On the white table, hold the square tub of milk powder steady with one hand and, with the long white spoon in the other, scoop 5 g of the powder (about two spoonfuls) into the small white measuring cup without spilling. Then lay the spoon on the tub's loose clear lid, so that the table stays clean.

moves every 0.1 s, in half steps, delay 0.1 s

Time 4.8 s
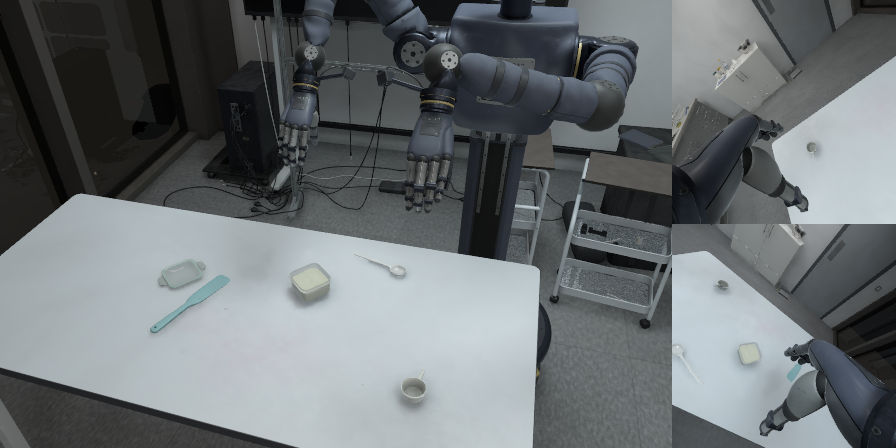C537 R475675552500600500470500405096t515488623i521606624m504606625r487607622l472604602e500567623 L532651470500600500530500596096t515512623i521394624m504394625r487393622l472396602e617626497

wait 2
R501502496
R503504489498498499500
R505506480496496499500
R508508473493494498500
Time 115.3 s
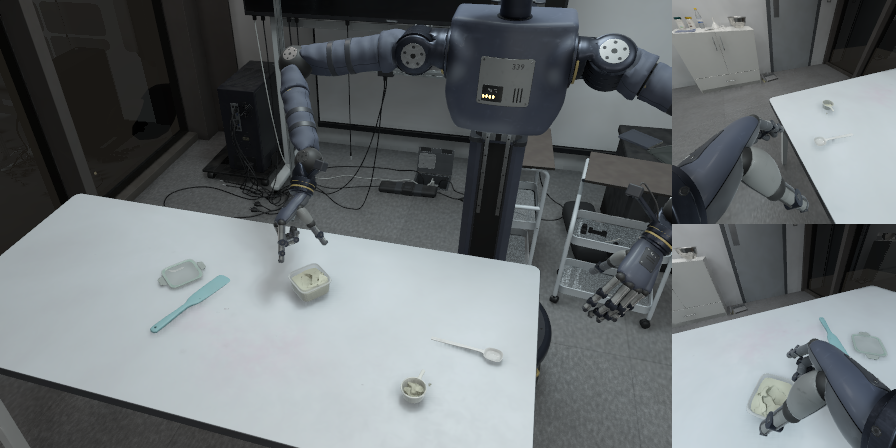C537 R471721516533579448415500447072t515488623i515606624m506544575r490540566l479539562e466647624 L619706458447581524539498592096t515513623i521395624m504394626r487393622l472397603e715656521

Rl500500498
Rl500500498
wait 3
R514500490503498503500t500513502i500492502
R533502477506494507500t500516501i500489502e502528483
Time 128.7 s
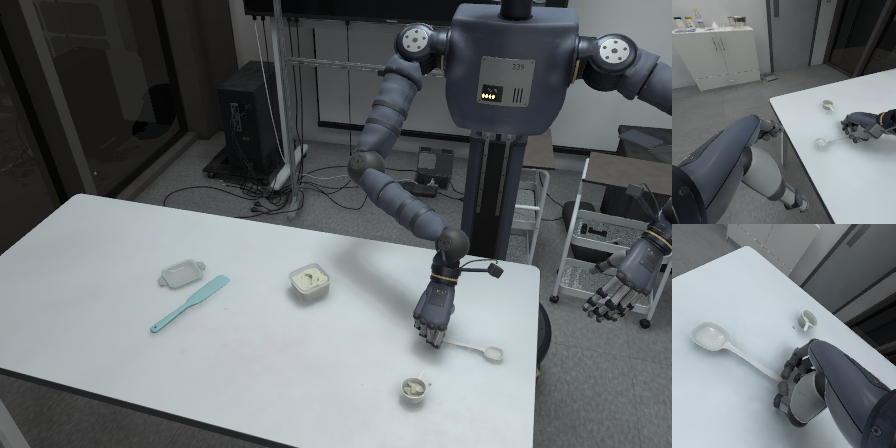C537 R547749466500600500458500409000t518536606i519554608m506544568r490541560l478541554e510689554 L619706458447581524539498592096t515513623i521395624m504394626r487393622l472397603e715656521

R484460510500504500500
R471450516500508500500i501496498e465482509
R451444525500512500500e453480516
R434444533500516500500e445480528
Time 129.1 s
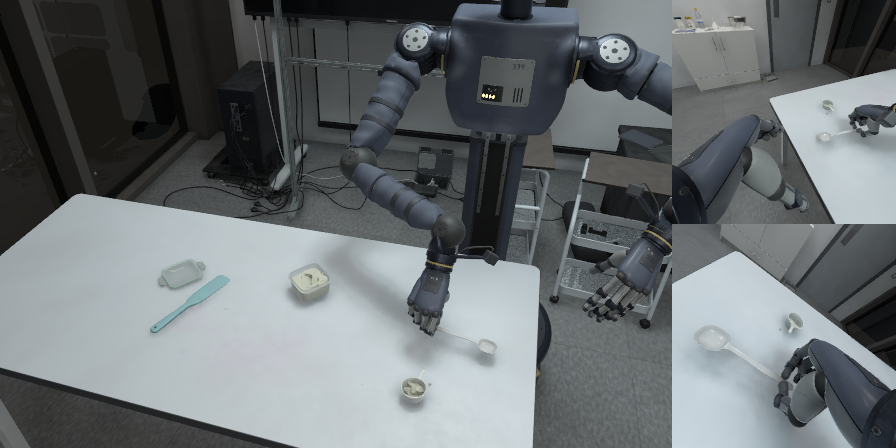C537 R541739469500600500453500412000t518536606i519554608m506544569r490541561l479541555e503686556 L619706458447581524539498592096t515513623i521395624m504394626r487393622l472397603e715656521

R420450543500520500500e443482537
R413458547500522500500
R410468550502522500500
R406474551502524500500
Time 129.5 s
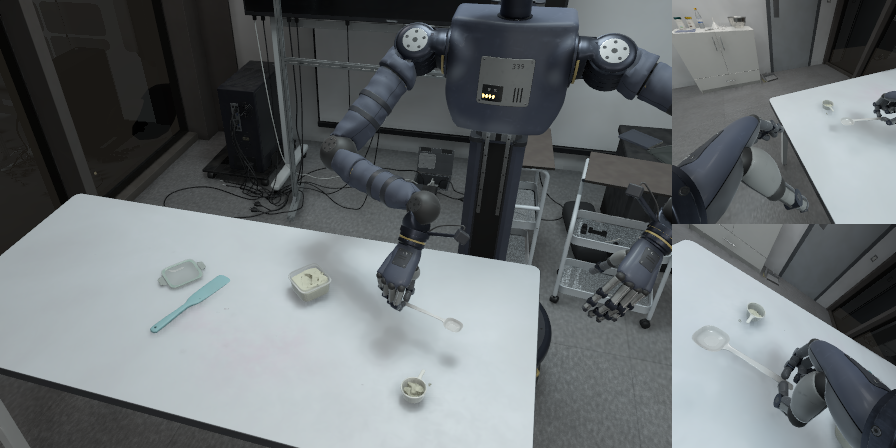C537 R523730479500600499440500420000t518536606i519554608m506544569r490541561l479541555e491683566 L619706458447581524539498592096t515513623i521395624m504394626r487393622l472397603e715656521

R404484551502524500500e448478557
R404490551500524500500e453476557
R402494552500524500500e457476558
R402498554500524500500e461478559
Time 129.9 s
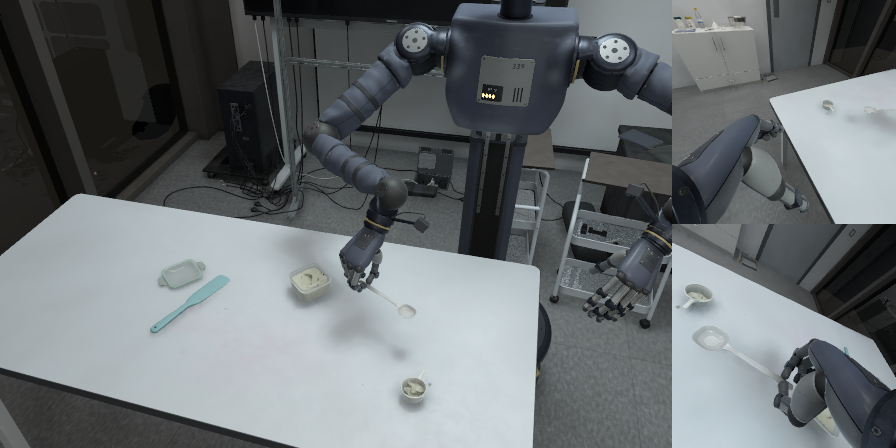C537 R502727490500600500426500433000t518536606i519554608m506544569r490541561l479541555e481678579 L619706458447581524539498592096t515513623i521395624m504394626r487393622l472397603e715655521

R402498554500524500500e465476558
R402498554502524500500e469472555
R402498552502524501500e470470553
R402500554500524502500e474468552
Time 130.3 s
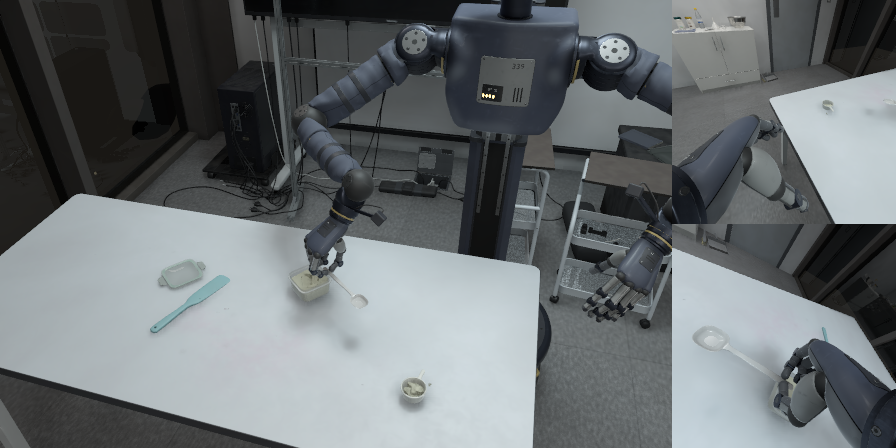C537 R480727502500600500415500447000t518536606i519554608m506544569r490541561l479541555e473672591 L619706458447581524539498592096t515513623i521395624m504394626r487393622l472397603e715656521

R402498554500524500500
R402500554500526500500
R402500552500526500500
R402500552500524500500
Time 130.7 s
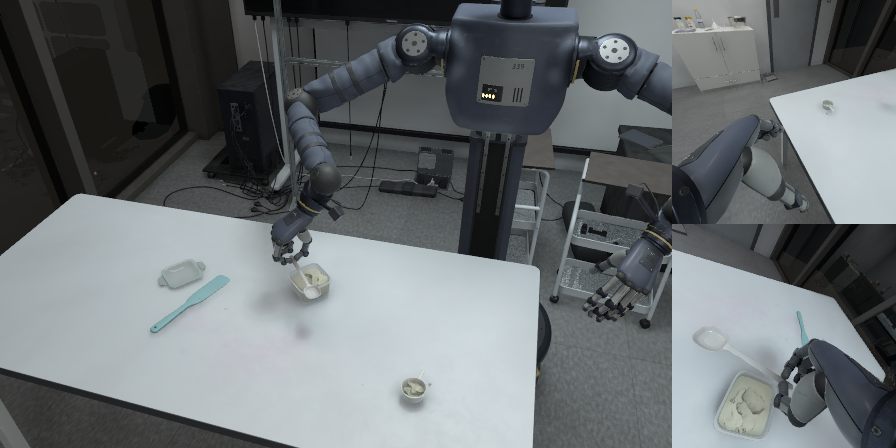C537 R457727514500600500406500466000t518536606i519554608m506544569r490541561l479541555e469665602 L619706458447581524539498592096t515513623i521395624m504394626r487393622l472397603e715656521

R402500554500524502500
R402502554500524502500
R404506553500524500500
R402508552500524500500e492474518
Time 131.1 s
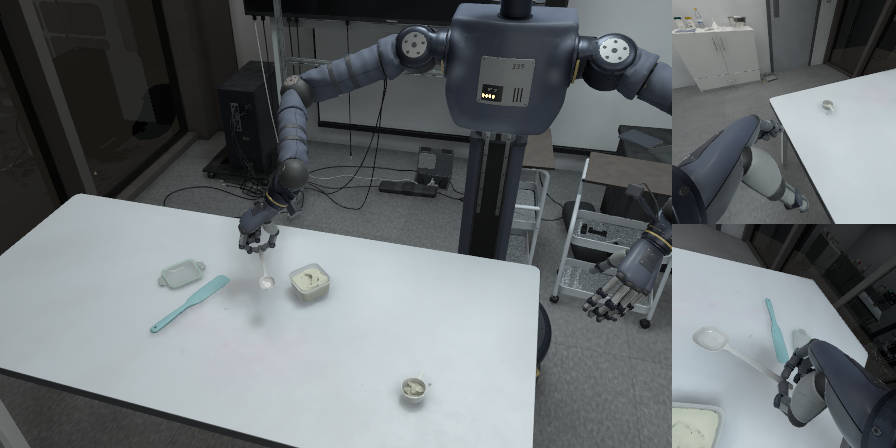C537 R436728526500600500401500483000t518536606i519554608m506544569r490541561l479541555e467660608 L619706459447581524539498592096t515513623i521395624m504394626r487393622l472397603e715656521

R404512551500524500500
R404514551500524500500
R406516553498524500500
R408516552497522503500
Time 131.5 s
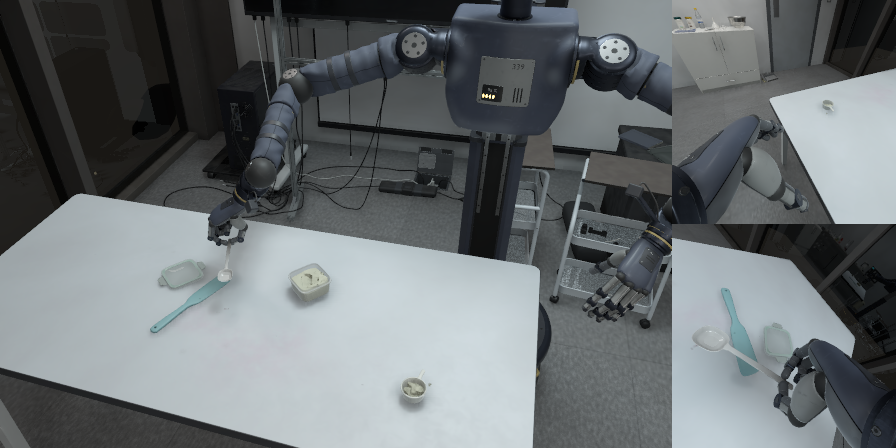C537 R417731536501600499400501499000t518536606i519554608m506544569r490541561l479541555e466658610 L619706458447581524539498592096t515513623i521395624m504394626r487393622l472397603e715656521

R412520551492520502500
R417524548486518503500
R428522541484516504500
R441520534484512504500
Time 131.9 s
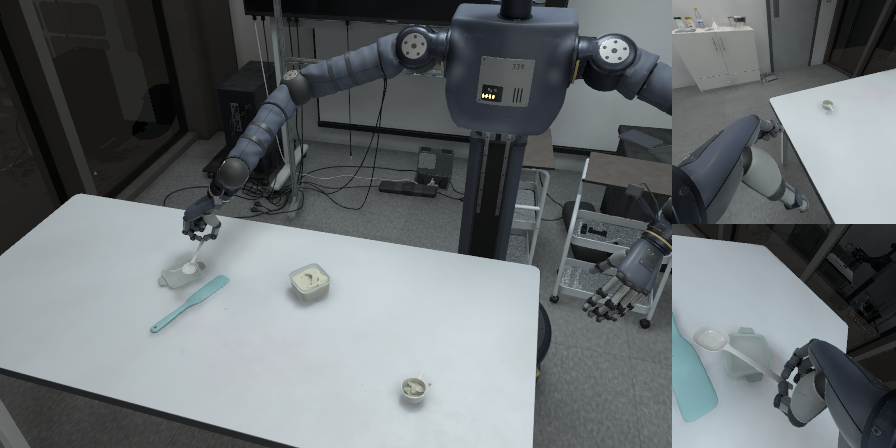C537 R399735545499600491401500512000t518536606i519554608m506544569r490541561l479541555e467659610 L619706458447581524539498592096t515513623i521395624m504394626r487393622l472397603e715656521

R459514525488508503500
R475508517492506502500
R487504507
hold
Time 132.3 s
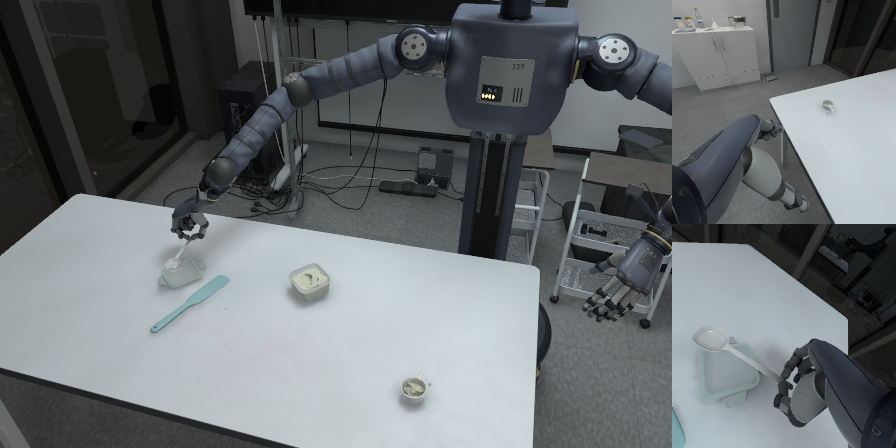C537 R393738549497599485401500517000t518536606i519554608m506544569r490541561l479541555e467661610 L619706458447581524539498592096t515513623i521395624m504394626r487393622l472397603e715656521

hold
R500498500498500500500
hold
R500500502
hold
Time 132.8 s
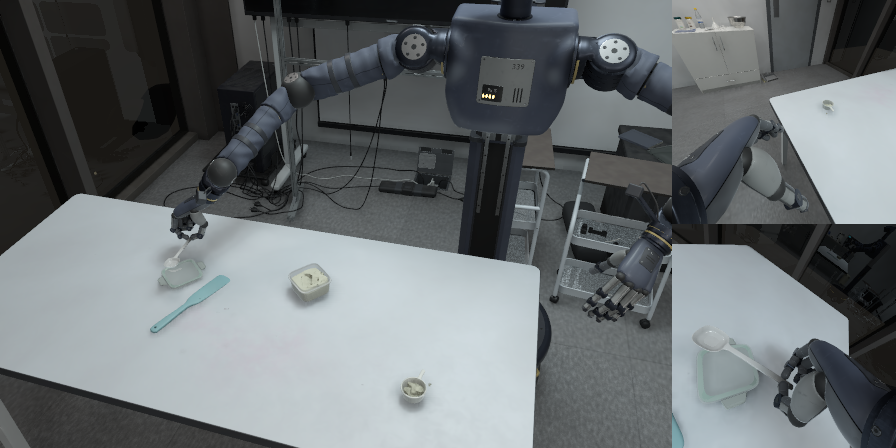C537 R393737549497599484401500517000t518536606i519554608m506544569r490541561l479541555e467660610 L619706458447581524539498592096t515513623i521395624m504394626r487393622l472397603e715656521

hold
hold
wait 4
Rt501504499i501495497l500499501
hold
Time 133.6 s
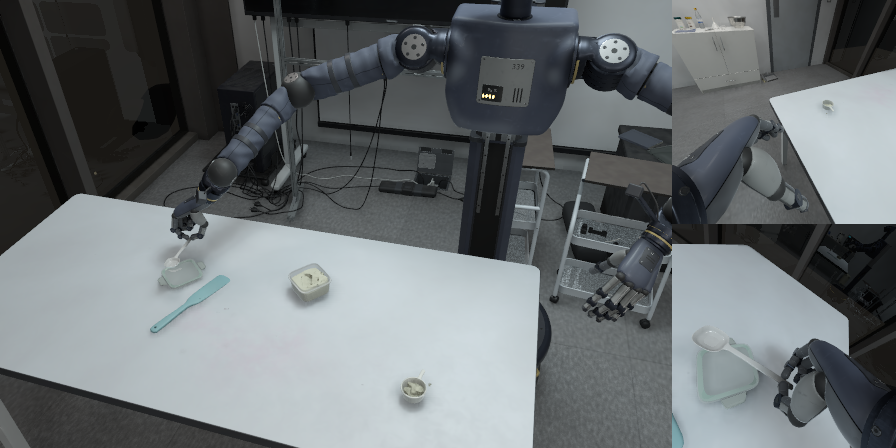C537 R393738549497599484401500517000t518536606i519554608m506544569r490541561l479540555e467660610 L619706458447581524539498592096t515513623i521395624m504394626r487393622l472397603e715656521

hold
hold
hold
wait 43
R502508500502500500500
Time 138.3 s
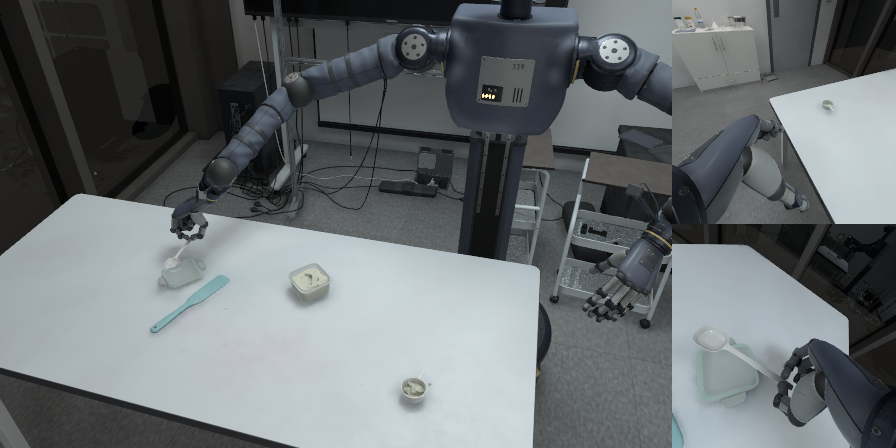C537 R393738549497599484401500517000t518536607i519554608m506544569r490541561l478540556e467660610 L619706458447581524539498592096t515513623i521395624m504394626r487393622l472397603e715656521

R502520500502502501500
R502534500503504503500
R504542501505504503500
R504540501
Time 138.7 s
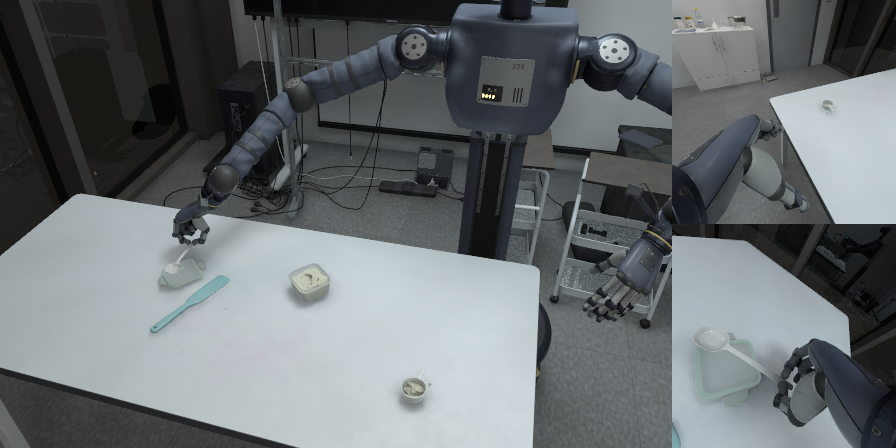C537 R393744549495599487402498519000t518536607i519554608m506544569r490541561l478540556e469665607 L619706458447581524539498592096t515513623i521395624m504394626r487393622l472397603e715656521

R502534501502502501500
R500522502
R500512500
hold
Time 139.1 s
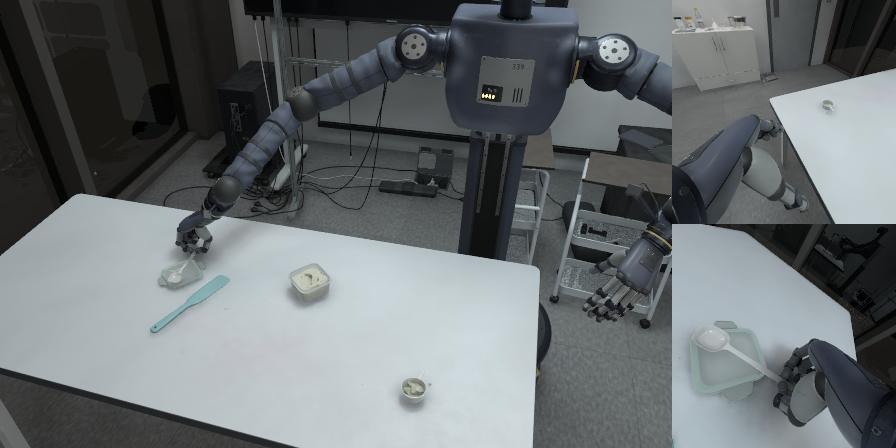C537 R393749550495599488402497520000t518536607i519554608m506544569r490541561l478540556e470668605 L619706458447581524539498592096t515513623i521395624m504394626r487393622l472397603e715656521

hold
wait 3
R502500500
hold
hold
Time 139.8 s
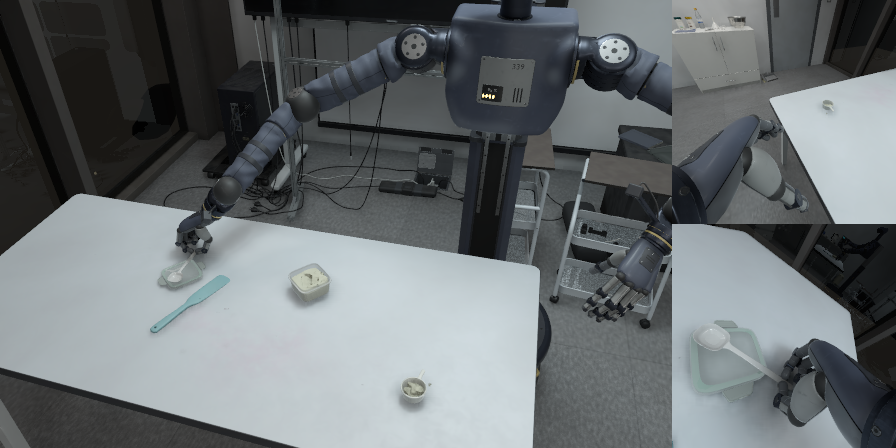C537 R394750549495599488402497520000t518536607i519554608m506544569r490541561l478540556e470668605 L619706458447581524539498592096t515513623i521395624m504394626r487393622l472397603e715656521

hold
hold
hold
hold
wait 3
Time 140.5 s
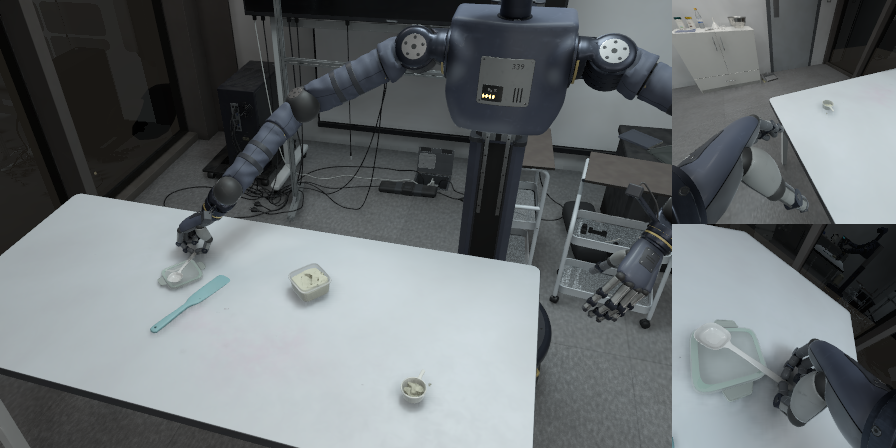C537 R394750549495599488402497520000t518536607i519553608m506544569r490541561l478540556e470668605 L619706458447581524539498592096t515513623i521395624m504394626r487393622l472397603e715656521

Rt501505498
hold
Rt501506497i500495497m500500499r500500499l500501499
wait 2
Rt501505498i501496498
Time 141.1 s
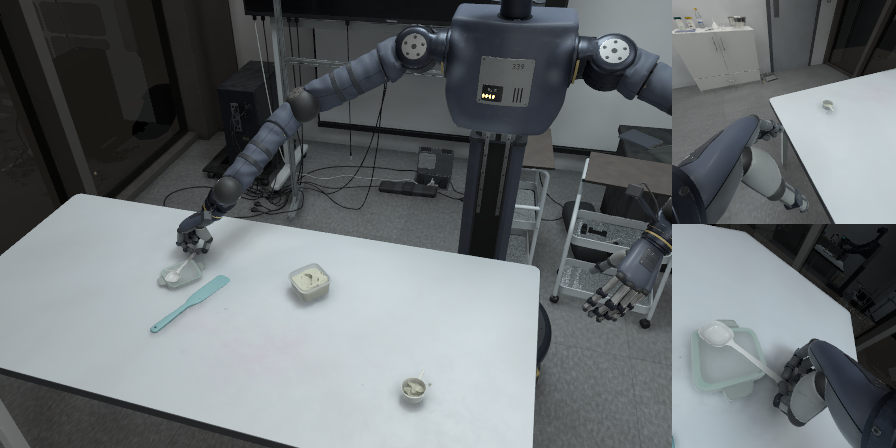C537 R394750549495599488402497520000t518536607i519554608m506544568r490541561l478540555e470668605 L619706458447581524539498592096t515513623i521395624m504394626r487393622l472397603e715656521

hold
hold
Rt500502499i500498499
Rt499500500i499500500
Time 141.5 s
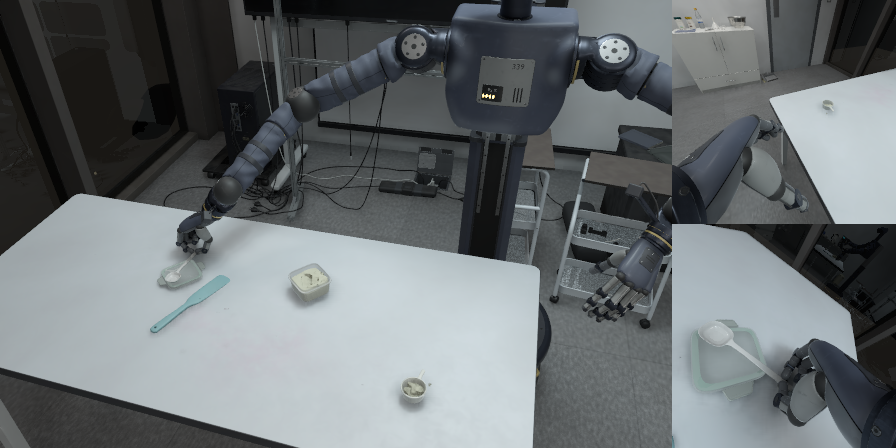C537 R394750549495599488402497520000t518536607i519554608m506544568r490541560l478540555e470668605 L619706458447581524539498592096t515513623i521395624m504394626r487393622l472397603e715656521

Rt500498500i500501500
Rt500497500i500503500
Rt500495500i499504500
Rt500492501i499510499m500500502r500500501l500500501
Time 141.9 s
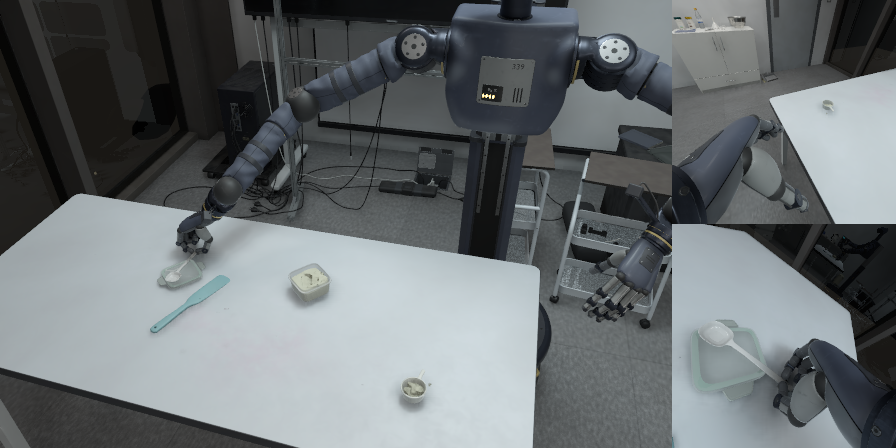C537 R394750549495599488402497520001t518534607i519556608m506544568r490541560l478540555e470668605 L619706458447581524539498592096t515513623i521395624m504394626r487393622l472397603e715656521

Rt499491499i498513499r500500502l500500502
Rt499494499m500500502r500500503
Rm500500504l500500502
Rm500500504r500500502
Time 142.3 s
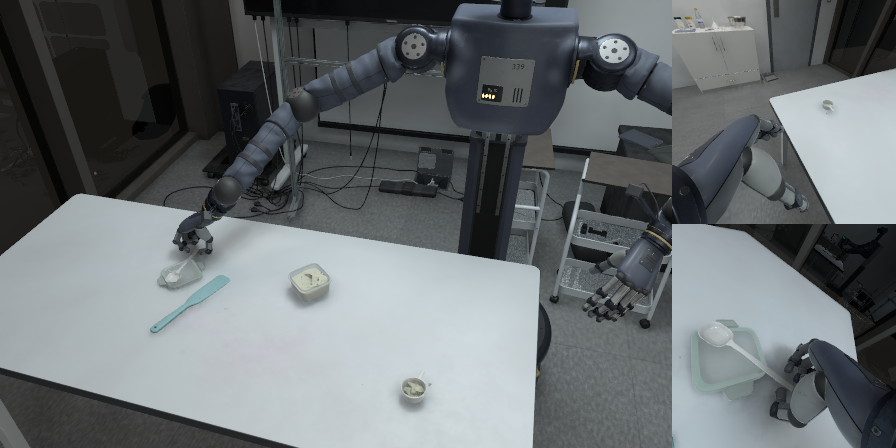C537 R394750549495599488402497520016t517525606i517569608m506544570r490541563l478540557e470668605 L619706458447581524539498592096t515513623i521395624m504394626r487393622l472397603e715656521

R500498500r500500502
Rl501500501
Rm500500501
R500500500r500499501l501499501
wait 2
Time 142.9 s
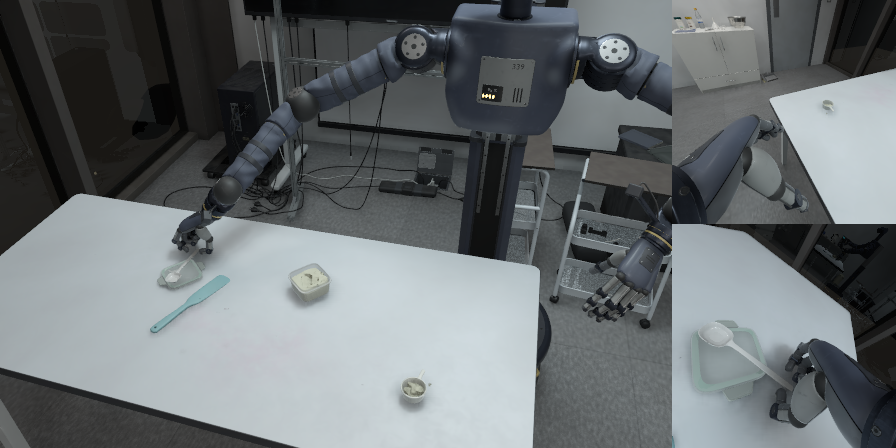C537 R394749549495599488402497520017t517525606i517569608m506544574r490540566l479539560e470668605 L619706458447581524539498592096t515513623i521395624m504394626r487393622l472397603e715656521

Rl500499501
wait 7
R500498500
R500490500
R500478500
R503456503500498500500
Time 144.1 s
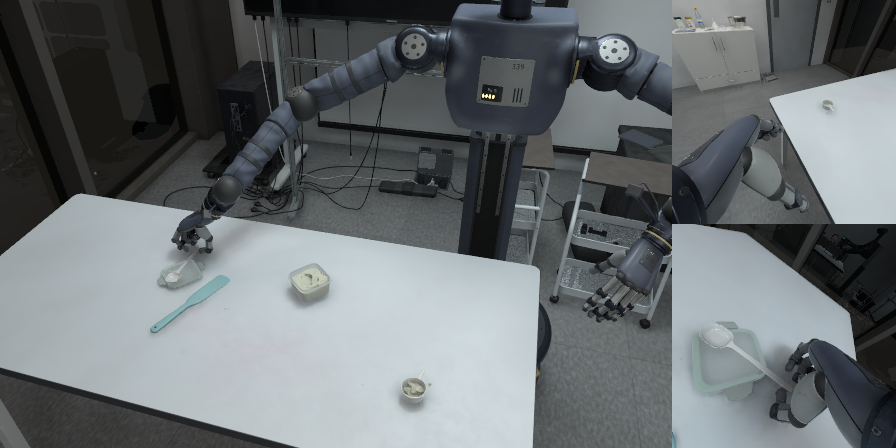C537 R394747549495599488402497520017t517525606i517569608m506544574r490540566l479539560e470667606 L619706458447581524539498592096t515513623i521395624m504394626r487393622l472397603e715656521

R503434505500492500500
R507414513502484500500e477426549
R512400515502476500500
R513394519502472500500
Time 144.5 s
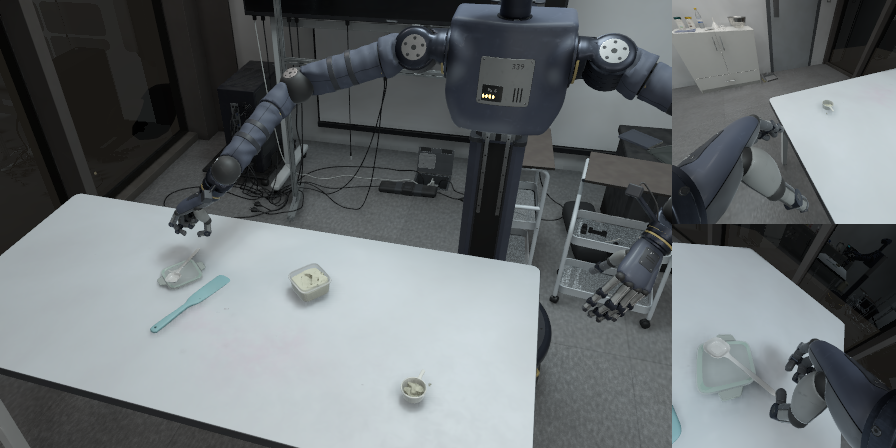C537 R395730551495599488400496509017t517525606i517569608m506544574r490540566l479539560e466652616 L619706458447581524539498592096t515513623i521395624m504394626r487393622l472397603e715656521

R515398519502470500500
R512420514502476500500
R508448508502484500500
R503476503
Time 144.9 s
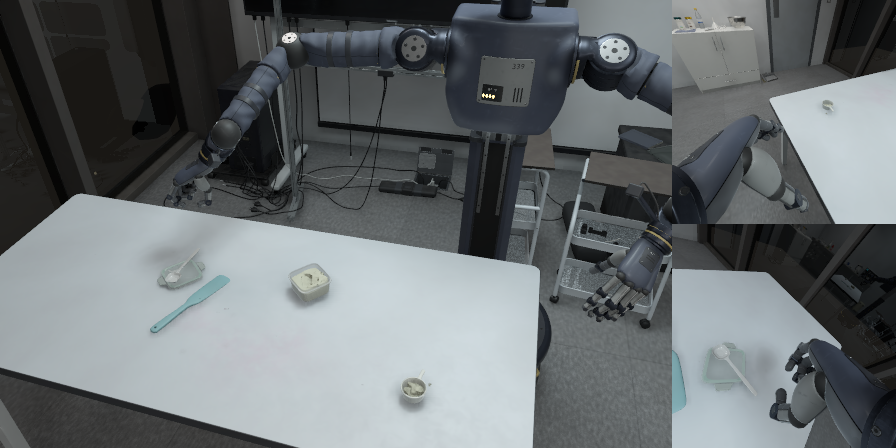C537 R398713554497599489400496492017t517525606i517569608m506544574r490540566l479539560e465636625 L619706459447581524539498592096t515513623i521395624m504394626r487393622l472397603e715656521

R500492502
hold
hold
hold
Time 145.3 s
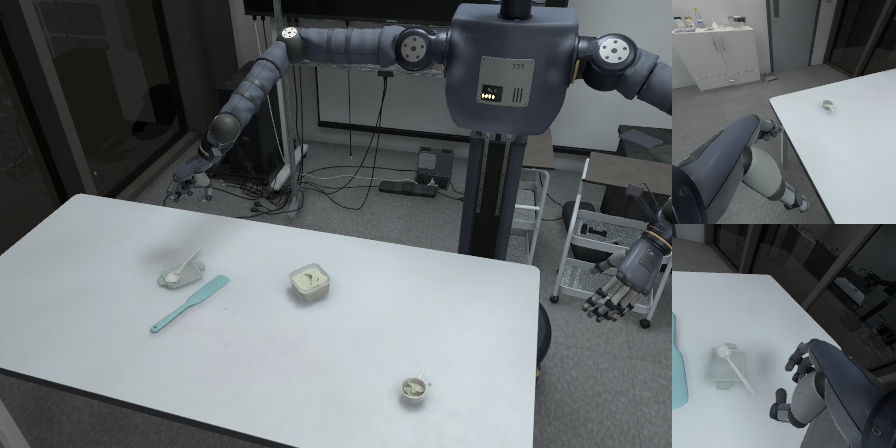C537 R398712554497599489400496491017t517525606i517569608m506544574r490540566l479539560e465635625 L619706458447581524539498592096t515513623i521395624m504394626r487393622l472397603e715656521

hold
hold
hold
hold
